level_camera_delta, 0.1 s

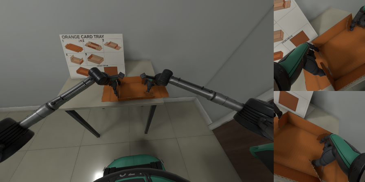R 70 475 430, -24 97 -2, -7 1 100, 51, tips 15 3 125, 15 93 126, 6 43 73, -10 41 65, -21 39 59. L -123 463 413, 17 98 -4, -2 -4 -100, 56, tips 15 2 124, 15 -95 125, 7 -43 74, -10 -41 66, -21 -39 60. Camera 491, 1 76 65, 100 -1 0

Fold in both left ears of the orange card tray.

R501510498500500500503t500497500i500501500m500500499r500500500l500500500 L525504506501484499501t500500500i500500500m500500500r500500500l501500500
